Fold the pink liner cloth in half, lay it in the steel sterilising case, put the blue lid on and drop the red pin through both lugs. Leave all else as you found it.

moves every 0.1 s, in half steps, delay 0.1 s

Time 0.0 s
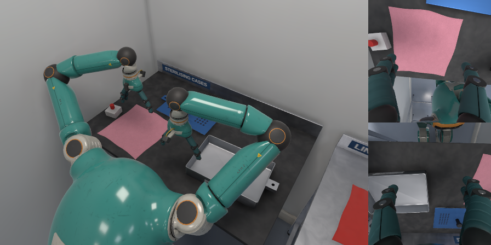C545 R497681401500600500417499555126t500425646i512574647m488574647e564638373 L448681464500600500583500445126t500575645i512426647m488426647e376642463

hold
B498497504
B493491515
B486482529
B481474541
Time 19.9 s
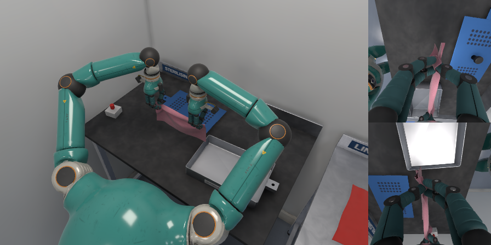C545 R516677423500600500443500418000t500484643i512495644m488494643e567640377 L473677452499600500556500583000t500519643i512505644m488507643e400637439

R595502452e563516428 L595504448
R597502452e558518424 L595504448
R597500452e551518423 L593504449
R597502452497498499500e544518422 L593504449
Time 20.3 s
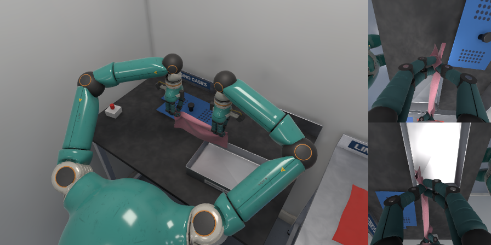C545 R536677413500600500444500417000t500484643i512495644m488494643e581644362 L493678441499600499556501583000t500519643i512505644m488507643e419634437

R594502451 L595504448499498498500
R594502451 L595504448
R593502453 L591504450
R588502456 L586502452502500499500
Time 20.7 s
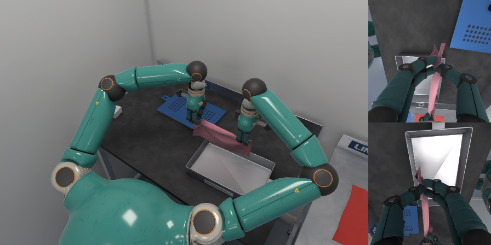C545 R557678402500600499445500417000t500484643i512495644m488494643e589648345 L513678430499600499555502583000t500519643i512505644m488507643e438634431

R575502462499498498500 L574502461
R557500471 L556502470
R530500485 L530502485
R509500496
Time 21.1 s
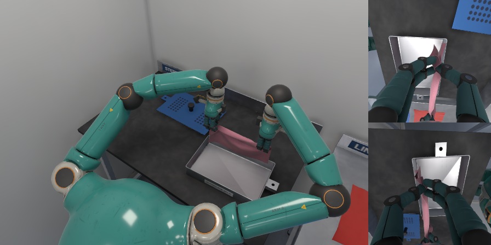C545 R571678394500600499446500416000t500484643i512495644m488494643e592652332 L528679422499600499555502583000t500518643i512505644m488507643e455636421

R500500500
L498500501
hold
L500500500500498500500
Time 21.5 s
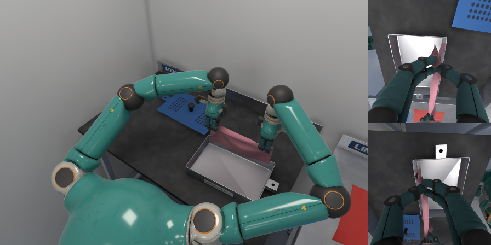C545 R572678394501600499446500416000t500484643i512495644m488494643e592652331 L528679422499600499555501583000t500518643i512505644m488507643e456637420

R500502500 L501502502
R502522504 L504520507
R506548508501502502500 L510544515502500499500
R513560516 L513556522
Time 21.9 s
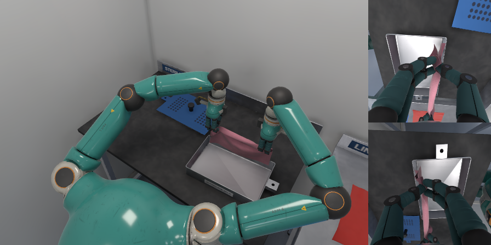C545 R572681395501600499445500416000t500484643i512495644m488494643e593653331 L528682423499600499554501584000t500518643i512505644m488507643e456637421

R516558523503500501500 L513556522e504522509
R504554504 L501552502
R487552478 L483548475
R476548461 L472544458
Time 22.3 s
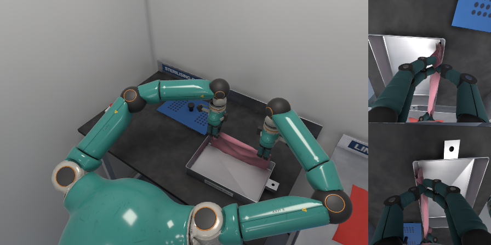C545 R574694397500600500445500416000t500484643i512495644m488494643e594656329 L530694425499600500554500584000t500519643i512505644m488507643e456642423

R471544456 L471542456499500498500
R470542454 L472544458
R470544454 L471544456
R471544456 L472544454
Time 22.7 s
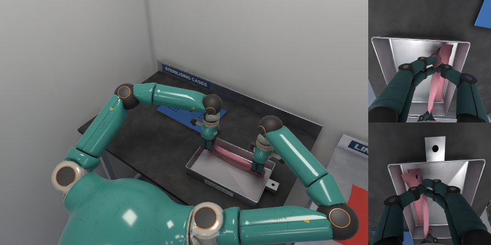C545 R567703387501600500445501416000t500484643i512495644m488494643e594657320 L524703416500600500554500584000t500519643i512505644m488507643e451642428

R471544456 L471542456
R475542459 L474540462
R478536464499500503500 L478534466
R484522477 L487524478
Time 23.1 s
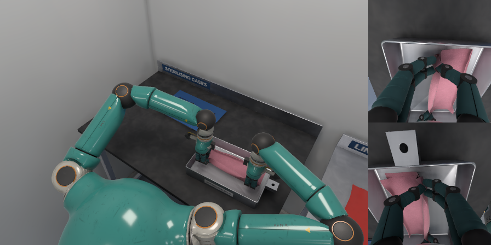C545 R562713378501600500445501417000t500484643i512495644m488494643e593657311 L518712407500600500554500584000t500519643i512505644m488507643e448643430

R494508492 L494508492
hold
L500500500
hold
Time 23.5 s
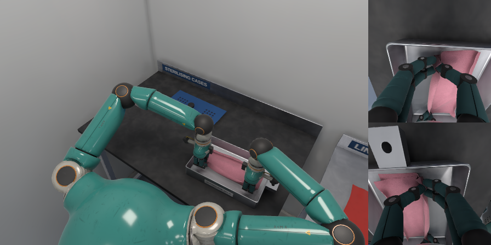C545 R560715377500600500445500416000t500484643i512495644m488494643e592657309 L517714405500600500554500584000t500519643i512505644m488507643e448643431

Rt500522489i500484490m500485491 Lt500478490i500515491m500514491
R503498501t500512494i500498496m500499497 L502498504t500489495i500500498m500498498
R504498504t500494501i500521502m500522503 L503498505t500509502i500473504m500474504
R504498507t500482502i500535502m500536503 L505498506t500523503i500459504m500460504
R504500509t500478503i500533502m500534503 L506500508t500527503i500462503m500462503
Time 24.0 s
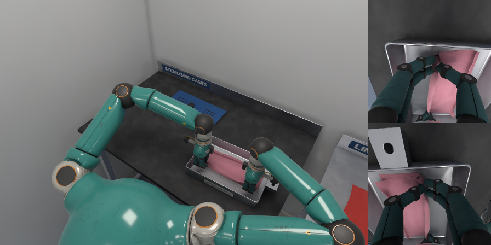C545 R561714377500600500445500417000t500485642i512500644m488499643e592657309 L517714406500600500554500584000t500517642i512500644m488501644e448643431

R507500510t500485502i500524501m500524501 L505500511t500517501i500473500m500472500
R507496510m500511500 L505496511i500487499
R505476506i500505500 L504478507
R501456502 L504456503
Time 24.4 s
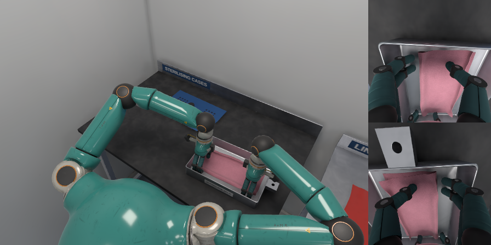C545 R562714379499600500445500416051t500465645i512532646m488533647e593658311 L518714408500600500554500584063t500542646i512461647m488462647e448644431

R500440500 L500438500
R500434500 L500434500
R500438500 L501440502
R500454500 L500456500
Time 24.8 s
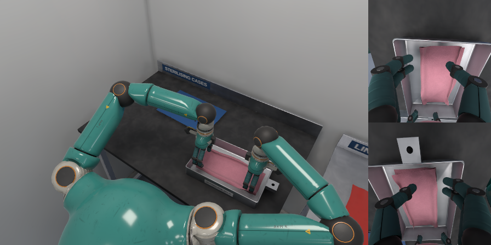C545 R562702379499600500445500416052t500465646i512534646m488534647e592657312 L518702408500600500554500584066t500542646i512459647m488459647e447639429

R501476502 L500476500
hold
R500500500 L502500499
hold
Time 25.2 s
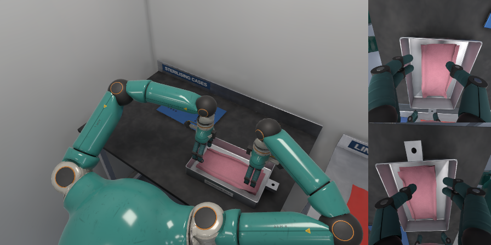C545 R562696379499600500445500416052t500465646i512534646m488534647e593656314 L518696408500600500554500584066t500542646i512459647m488459647e446637428

B500500498
B501498490
B501496476
B502493460
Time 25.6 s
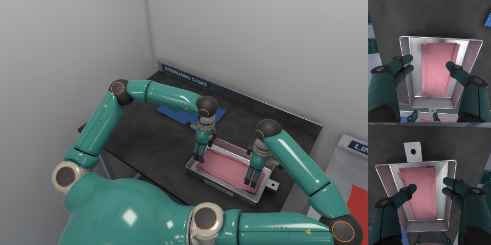C545 R563696378500600500444500417052t500465646i512534646m488534647e593656312 L520696407500600500555500583066t500542646i512459647m488459647e448637428

B502490447
B502488437
B502487431
B503487429
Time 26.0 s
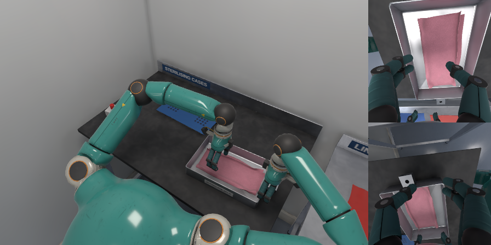C545 R573696360500600500433500426052t500465646i512534646m488534647e593656291 L535696396500600500567500574066t500542646i512459647m488459647e467637427

B503488433
B502489439
B501491451
B501493465
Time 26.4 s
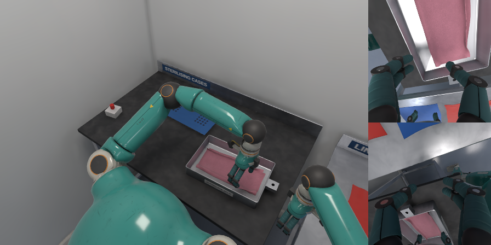C545 R583696334499600500419500441052t500465646i512534646m488534647e589656262 L553696377500600500581500559066t500542646i512459647m488459647e492637420

B501496481
L499500503
hold
hold
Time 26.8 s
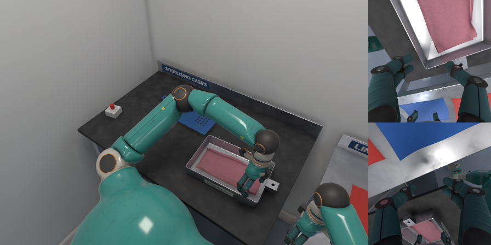C545 R586696325499600501415500447052t500465646i512534646m488534647e586656252 L558696369500600500584500554066t500542646i512459647m488459647e501637417

hold
hold
hold
hold
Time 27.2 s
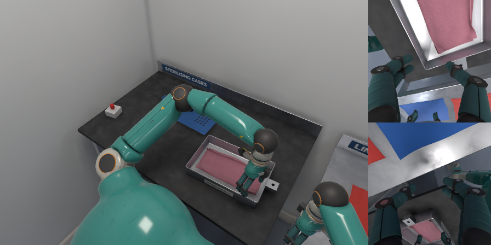C545 R585696325500600500415500447052t500465646i512534646m488534647e586656253 L558696369500600500584500554066t500542646i512459647m488459647e500637417

R504498503 L489500523500516500500
R505498506 L481500547500530500500
R507498510 L477500561500536500500
R510498511 L476500559500538500500
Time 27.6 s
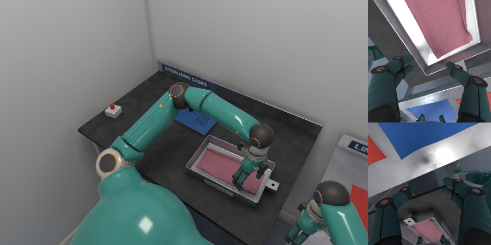C545 R586696326500600500415500447052t500465646i512534646m488534647e586656253 L555696376500600500591500541066t500542646i512459647m488459647e498638422

R512498510 L476502559500538500500
R510496511 L476502559500538500500
R511496513 L476500559501538502500
R513496513 L476500559501538502500
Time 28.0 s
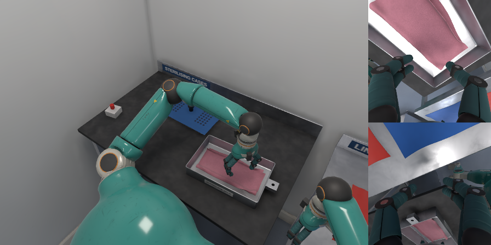C545 R588695328499600500415500447052t500465646i512534646m488534647e588656256 L550696389500600500599500514066t500542646i512459647m488459647e491641432

R513496513 L476500559500538500500
R514496515 L476500559500538500500
R514496515 L476500559500538500500
R514496515 L476502559502538499500
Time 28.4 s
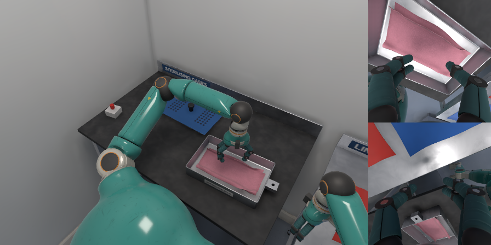C545 R591694331499600500415500447052t500465646i512534646m488534647e590656259 L545696401500600499599500486066t500542646i512459647m488459647e483644441

R514496515 L476502559502536499500e460506527
R515496517 L477500561501538502500
R515496517 L476500559501538502500
R516496514 L476500559500538500500
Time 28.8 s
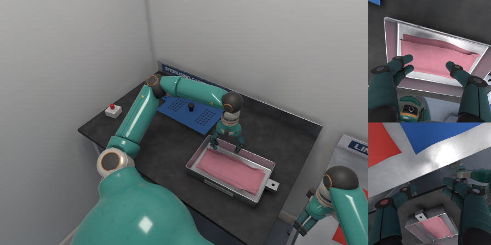C545 R595693335499600500415500447052t500465646i512534646m488534647e592656263 L540696414500600500591500458066t500542646i512459647m488459647e475647447

R514496515 L478500558500538500500
R514496515 L476500559500538500500
R514496515 L476502559500536500500
R515494517 L476502559502538499500
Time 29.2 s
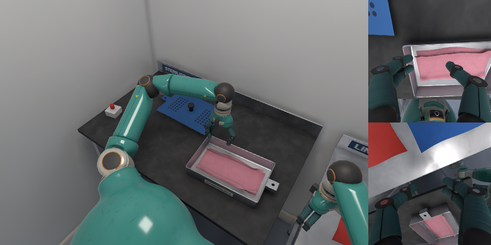C545 R598692338499600500415500447052t500465646i512534646m488534647e594657266 L534696427500600499576500435066t500542646i512459647m488459647e467650452

R514496515 L478500558502538499500
R516496514 L476500559500538500500
R514496515 L476502559501538502500
R514496515 L477500561503538501500
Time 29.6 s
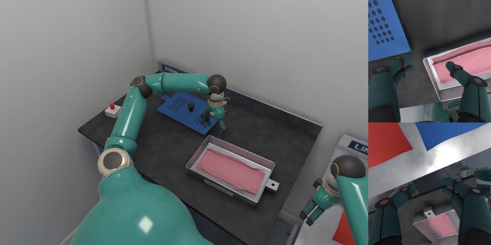C545 R601691341499600500415500447052t500465646i512534646m488534647e595657270 L529697439500600499555499416066t500542646i512459647m488459647e459653455

R514496515 L478500558500538500500
R514496515 L478500558500536500500e471502505
R514496515 L476502559502538499500
R514496515 L476500559502538499500
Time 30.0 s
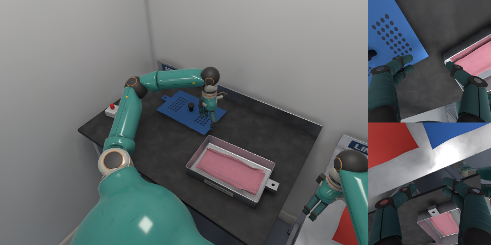C545 R604691344499600500415500447052t500465646i512534646m488534647e597657274 L524697452500600500530500405066t500542646i512459647m488459647e453655457

R513496513 L474500560501538502500
R513496513 L476500559501538502500
R513496512 L477502561500538500500
R511496513 L476502559500538500500
